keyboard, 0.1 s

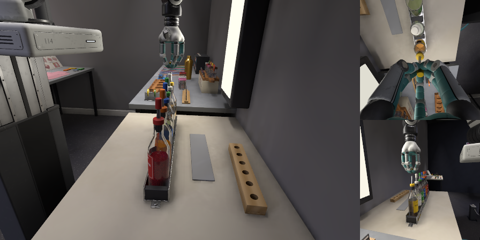R -35 103 851, 1 100 0, -45 0 89, 10, tips 0 -13 146, 12 -4 146, 8 11 146, -7 10 146, -12 -4 146. Base. Camera 401, 2 39 92, 100 -4 0

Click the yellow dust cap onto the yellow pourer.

> f3 x10
